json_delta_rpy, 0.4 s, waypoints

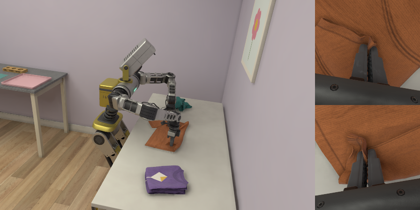R 425 -161 799, 0 0 -100, 16 99 0, 4. L 369 101 798, 0 -1 -100, -46 89 -1, 4. Base. Camera 514 -1608 1735, -13 90 -41, 98 18 8

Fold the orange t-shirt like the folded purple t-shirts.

{"right": {"position": {"x": 6.5, "y": -2.6, "z": 8.3}, "rotation": {"roll": -0.1, "pitch": 0.1, "yaw": 0.0}, "grip": 0.03}, "left": {"position": {"x": 9.6, "y": 0.9, "z": 12.7}, "rotation": {"roll": 0.1, "pitch": 0.1, "yaw": 0.0}, "grip": 0.05}}
